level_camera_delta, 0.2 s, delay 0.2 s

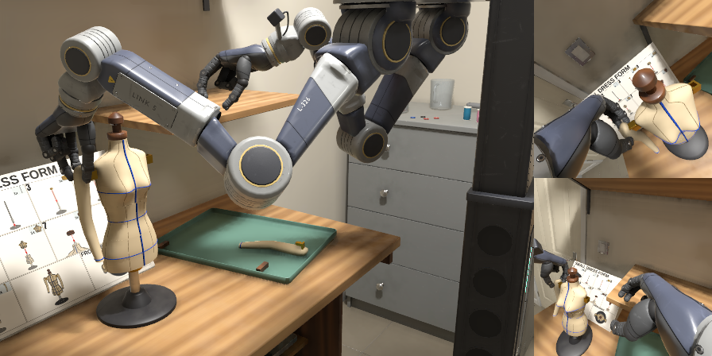R -108 155 1050, -48 83 -28, -82 -31 48, 43, tips 15 17 124, 23 76 125, 6 76 125, -10 40 66, -22 39 60. L -334 253 865, 1 100 1, 77 0 -64, 21, tips 15 -27 124, 24 -64 126, 6 -62 125, -10 -43 56, -22 -42 51. Base. Camera 560, -1 30 95, 100 3 0

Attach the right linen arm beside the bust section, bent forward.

Rt500500500i500500500r500500499l500500500 L500501501500500500502t500502500i500498500m500498500r500500500l501501501
